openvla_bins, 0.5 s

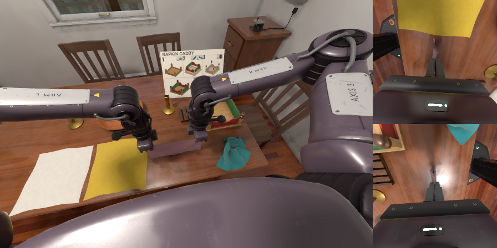R 48 70 586, 0 56 83, 20 81 -55, 2. L -160 102 564, 1 56 83, -19 -81 55, 2. Base. Head -12 56. Camera 666, 0 -56 -83

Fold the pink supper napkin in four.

126 123 135 124 129 127 0 126 122 135 124 129 128 0 128 128 128 128 128
